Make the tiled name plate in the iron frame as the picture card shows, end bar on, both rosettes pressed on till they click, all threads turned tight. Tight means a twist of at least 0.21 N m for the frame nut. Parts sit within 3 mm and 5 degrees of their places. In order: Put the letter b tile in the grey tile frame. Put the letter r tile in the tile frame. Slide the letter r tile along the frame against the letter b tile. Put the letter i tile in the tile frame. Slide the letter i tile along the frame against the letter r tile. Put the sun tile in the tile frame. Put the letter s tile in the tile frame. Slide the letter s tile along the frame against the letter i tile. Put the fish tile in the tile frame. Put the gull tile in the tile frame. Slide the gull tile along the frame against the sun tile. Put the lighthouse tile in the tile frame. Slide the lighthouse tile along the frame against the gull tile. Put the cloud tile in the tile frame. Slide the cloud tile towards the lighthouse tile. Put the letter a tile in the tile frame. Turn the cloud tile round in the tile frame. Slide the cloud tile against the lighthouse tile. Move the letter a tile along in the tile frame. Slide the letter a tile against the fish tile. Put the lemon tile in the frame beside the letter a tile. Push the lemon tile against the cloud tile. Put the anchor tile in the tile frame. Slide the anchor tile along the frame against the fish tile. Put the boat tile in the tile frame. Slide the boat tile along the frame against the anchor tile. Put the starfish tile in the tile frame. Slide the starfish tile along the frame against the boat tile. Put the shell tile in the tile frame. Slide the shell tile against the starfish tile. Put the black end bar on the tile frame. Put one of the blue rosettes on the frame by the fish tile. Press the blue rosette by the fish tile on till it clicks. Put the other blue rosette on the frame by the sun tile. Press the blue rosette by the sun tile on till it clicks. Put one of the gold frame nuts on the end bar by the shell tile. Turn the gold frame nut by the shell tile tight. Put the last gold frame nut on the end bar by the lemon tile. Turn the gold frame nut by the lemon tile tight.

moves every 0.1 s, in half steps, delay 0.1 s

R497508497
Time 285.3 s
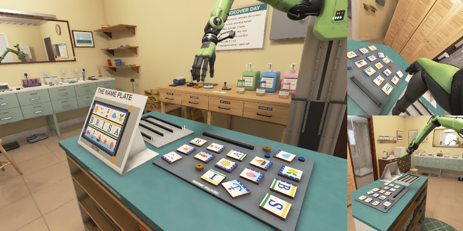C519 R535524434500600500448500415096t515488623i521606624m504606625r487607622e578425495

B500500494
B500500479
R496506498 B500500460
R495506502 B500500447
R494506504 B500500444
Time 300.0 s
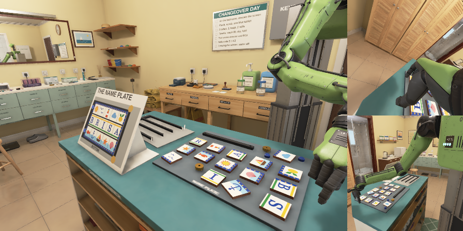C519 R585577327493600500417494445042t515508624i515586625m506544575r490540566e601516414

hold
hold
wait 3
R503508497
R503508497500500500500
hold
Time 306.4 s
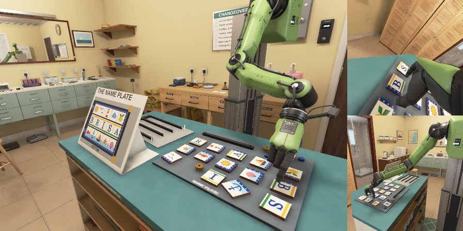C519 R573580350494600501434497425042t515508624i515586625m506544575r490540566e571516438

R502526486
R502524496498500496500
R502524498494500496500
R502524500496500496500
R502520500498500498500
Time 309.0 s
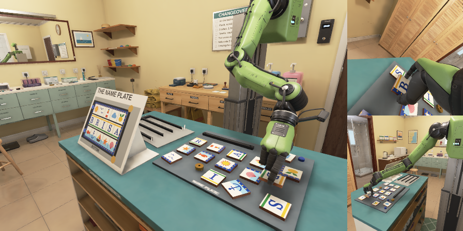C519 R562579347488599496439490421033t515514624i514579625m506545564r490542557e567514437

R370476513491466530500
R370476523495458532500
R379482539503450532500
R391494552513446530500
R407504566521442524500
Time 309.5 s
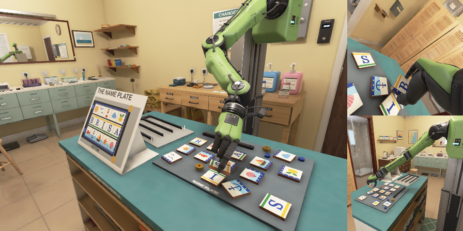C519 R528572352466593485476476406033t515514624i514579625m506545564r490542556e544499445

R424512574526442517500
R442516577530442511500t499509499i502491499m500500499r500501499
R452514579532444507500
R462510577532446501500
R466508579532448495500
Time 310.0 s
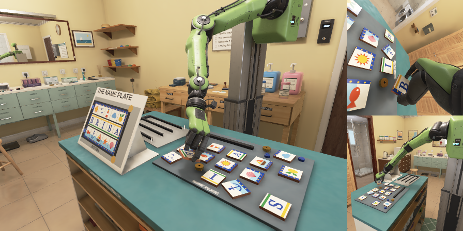C519 R511574372462592488529499404033t514514624i516579625m506545563r490543556e531480450

R470510585530454489500
R470512595526462485500
R468516611522470480500
R467516625515476476500
R467518635509482472500
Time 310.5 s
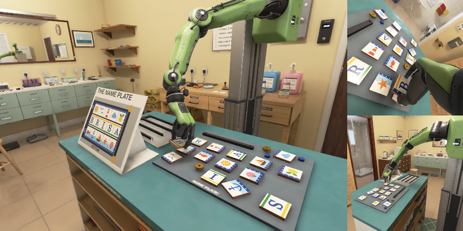C519 R504576397476597497561513422033t513514624i516579625m506545563r490543556e528473452

R471514637503488472500
R475510637499492474500t502509499
R479504626495494476500
R486500596496496482500
R491500560496496490500
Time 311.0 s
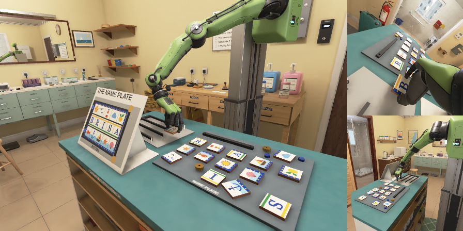C519 R498577432498600496570498429033t515514624i516579625m506545563r490543556e527483468

R495502526498498496500
R498504506500500498500
hold
hold
R496506500
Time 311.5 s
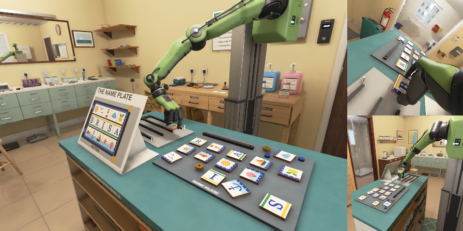C519 R498577437502600494571495429033t515514624i516579625m506545563r490543556e528485472

hold
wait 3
R496526502502506506500
R496544504502512510500
R498548504500510510500
R498542502496506510500
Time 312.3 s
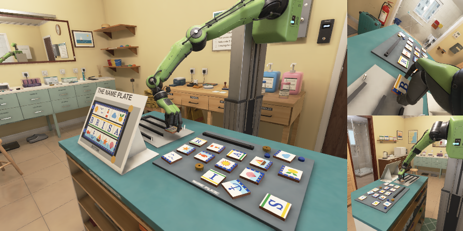C519 R498582438497600496567499426033t515514624i516579625m506545563r490543556e528486473

R498538500494502510500
R496532500494502508500
R496524498496500506500
R496518498496500504500
hold
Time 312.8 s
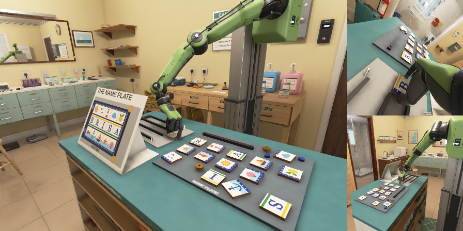C519 R498588438490599492566500425033t515514624i516579625m506545563r490543556e530490476

hold
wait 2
Rt501507500i500494500
Rt500502500i500498500
Rt500499500i500501500
Rt500498500i500502500
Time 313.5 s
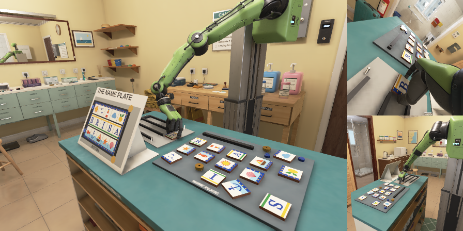C519 R498588438490599491566500425034t515514624i516580625m506545563r490543556e531491476

Rt500496500i500503500
Rt500495500i500504500
Rt500495500m500499505r500498504
Rm500498507r500497506
Rt500499500m500498508r500497507
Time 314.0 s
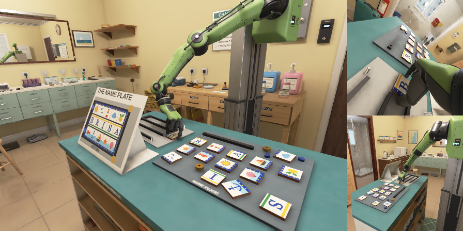C519 R498588438490599491566500425041t515508624i516584625m506544564r490543556e531491476

Ri499501500m500500506r500499506
R496506498502500500500m500501504r500500504
R496504496506500502500m500501503r500500503
R496500496512498506500
R496500496518498508500r500500501
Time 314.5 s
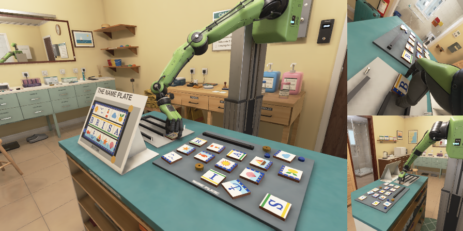C519 R498588438489599492566501425042t515507624i515585625m506543573r490540565e530490475

R496498496518500512500
R494500500514500510500
R492502506510500508500
R488506510506500506500
R482506512
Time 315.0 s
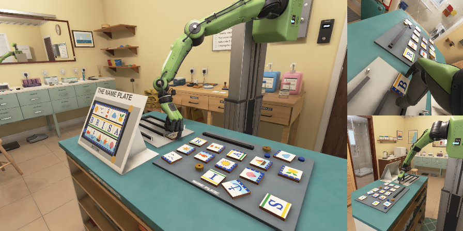C519 R497586438481598505565516426042t515507624i515586625m506543574r490540566e526480473

R484508512502500502500
R486508510
hold
hold
hold
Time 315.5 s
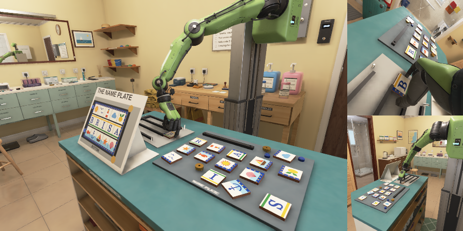C519 R494586442479598507565519426042t515507624i515586625m506543574r490540566e526480474

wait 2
R488508510
R476506523498500502500
R463508539496500504500
R453508551494500506500
R449508559492502508500
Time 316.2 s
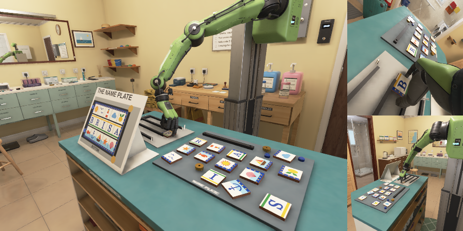C519 R491586445478597506565519426042t515507624i515586625m506543574r490540566e526482476

R451506557492502510500
R461506545494502508500
R471502531496502506500
R480486514498498498500
R488468506500496492500
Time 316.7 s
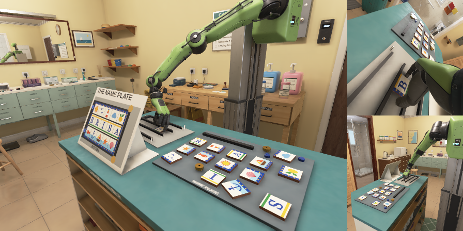C519 R481586458472596501562519424042t515507624i515586625m506543574r490540566e530490482

R492464500502496488500
R494470500502496490500
R496484498502498494500
hold
hold
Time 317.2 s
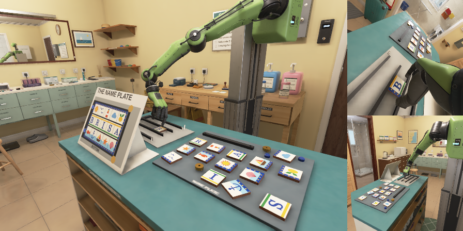C519 R479578459478598500565515426042t515507624i515586625m506543574r490540566e529487481

hold
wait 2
R506508482498498498500
R519508460498496494500
R540510425498492488500
R558508399500490484500
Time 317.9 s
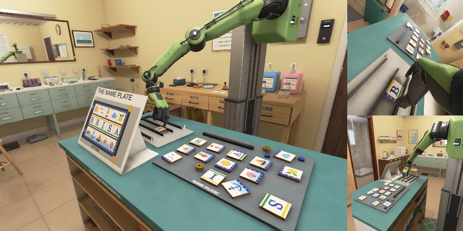C519 R482578454481598499567512427042t515507624i515586625m506543574r490540566e528487479

R578508384502490482500
R590504386502488480500
R598502396502488480500
R596498410504488482500
R577498436504490486500
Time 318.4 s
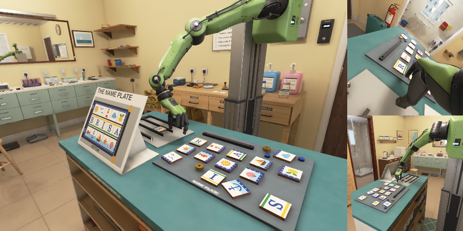C519 R506578426498600500575501434042t515507624i515586625m506543574r490540566e526479467

R551500459502494490500
R524504479
R508506492
hold
hold
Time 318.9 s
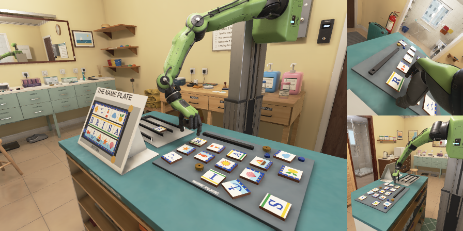C519 R516577419503600501578498437042t515507624i515586625m506543574r490540566e526476462

hold
hold
hold
R506514496
R516524494500502500500
R532534491502504502500
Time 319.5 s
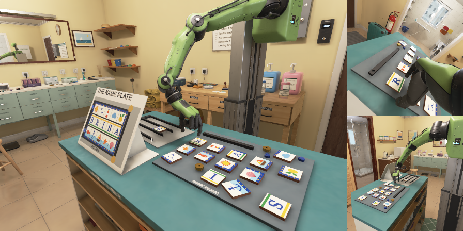C519 R516577419503600501578498437042t515507624i515586625m506543574r490540566e526476462

R540540491500506504500
R534538493498506506500
R518532498496504506500
R506530500492500506500
R502530500490500508500
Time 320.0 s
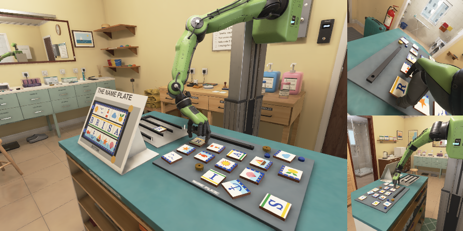C519 R524585418500600500575500434042t515507624i515586625m506543574r490540566e526478463

R500528498492500508500
R500522498
R498516496498500502500
hold
Rt500501500i501501500
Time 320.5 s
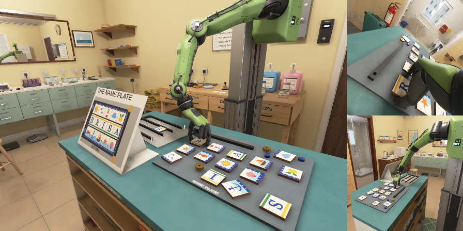C519 R525588418495600494575500434043t515507624i514585625m506543574r490540566e527481466

hold
Ri501501501
Rt500502501
Rt500505500i500495500
Rt500512500i500489500
Rt500511500
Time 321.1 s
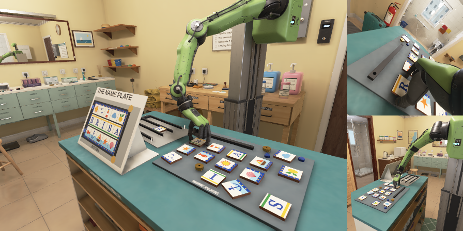C519 R525588418496600494575500434042t515507624i515585626m506543574r490540566e527481466

Rt500512500
Rt501502500i501496500
Rt500506500i501492500m500500497r500500498
Rt500508499i501491499r500500497
Rt500508499m500500497
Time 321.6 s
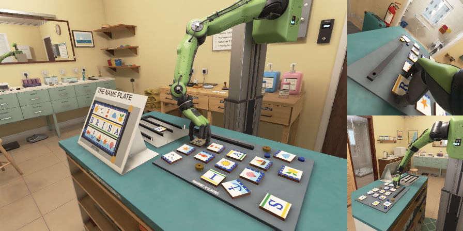C519 R525588418495600495575500434037t515511625i515582626m506544573r490540565e527481466

Ri501490499m500500497r500500497
Rt500509500i501490500m500500497r500500497
hold
Rt501509500m500500497r500500497
hold
Rt501509499i501490499m500500497r500501497
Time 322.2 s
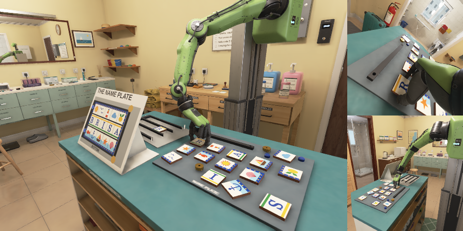C519 R525588418495600494575500434034t515513624i514580626m506544568r490540561e527481466

hold
Rm500500497r500501498
hold
hold
R494504500502498498500m500501499r500501499
R494492500506496494500
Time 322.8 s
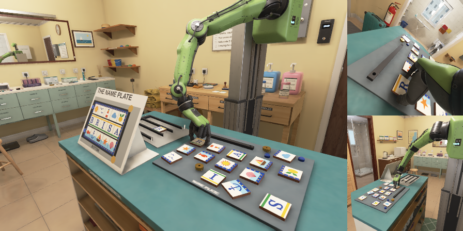C519 R525588418495600494575500434034t515513624i514580625m506544563r490541557e527481466

R494478496510492492500
R490470494510492492500
R470472497
R446482505498500498500
R419494534494508498500
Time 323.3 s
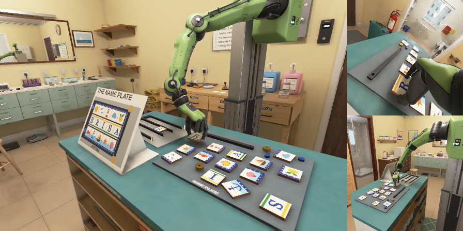C519 R521580418501600501579499438033t515513624i515579625m506545563r490542556e526476462

R405500564492514498500
R404498584492516500500
R416492580494512502500
R439490561496508502500
R463496539498506502500
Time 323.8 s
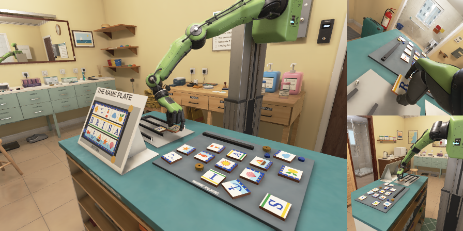C519 R499577435502600494572495431033t515513624i515579625m506545563r490542556e528484471

R480500518
hold
hold
hold
R496506498
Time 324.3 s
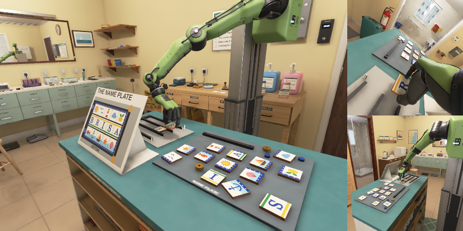C519 R496576438501600494570495429033t515513624i515579625m506545563r490542556e528486473

hold
hold
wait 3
R500524498500504504500
R502544496502508508500
R504550496500508510500
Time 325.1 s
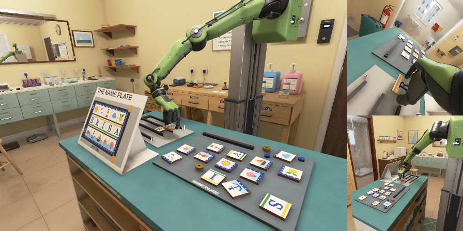C519 R497579438499600494569496428033t515513624i515579625m506545563r490542556e529486473

R502544498498504510500
R500540500494502510500
R498536500492500508500
R496528498494500506500
R496520500496500504500
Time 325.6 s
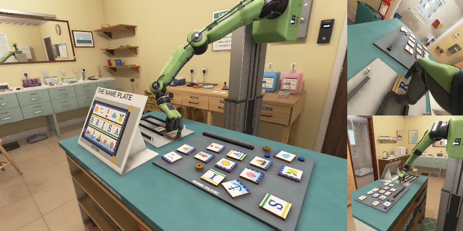C519 R498587438490599490567499426033t515513624i515579625m506545563r490542556e530490475

R496512498
hold
hold
Rt500505500i501495500
Rt500501500i500500501
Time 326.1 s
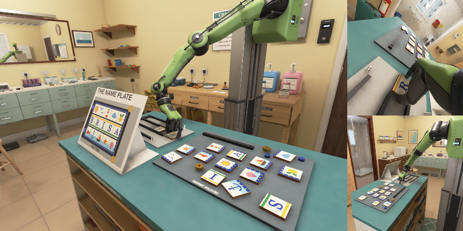C519 R497588438488599489567500426033t515513624i515579625m506545563r490542556e531491476

Rt500498500i500502500
Rt500497500i500502500
Rt500495500i500503499
Rt500494500i500505500m500499503r500499502
Rt500493500i500504500m500499506r500499505
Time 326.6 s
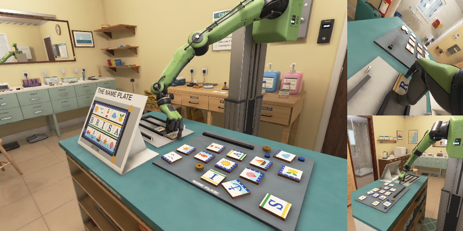C519 R498588438488599489567500426037t515512624i515583625m506545563r490542556e531491476

Rt500494500r500499506
Rt500495500m500500506r500499506
Rt500496500m500500506r500499505
R494506498504500500500
R494504496510500502500r500500502
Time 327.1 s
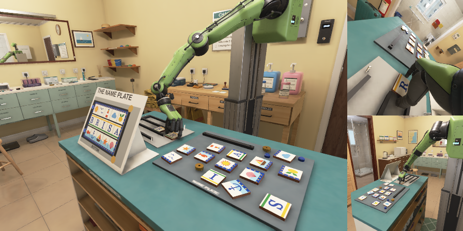C519 R498588438488599489567500426044t514506624i515586626m506543572r490540564e531491476

R496502494516500506500t501501501m500500501
R498500496518502510500t500503500r500500501
R498500498518502510500
R494500502514500508500t500502500
R488504508508500506500
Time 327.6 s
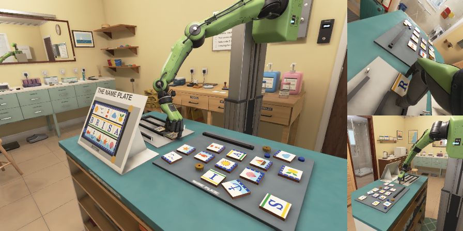C519 R497587438482598503565515426042t515507624i515586626m506543574r490540566e527482474

R484506510504500506500
R482506514
R484506514i500496500
R486508510
Ri501489501
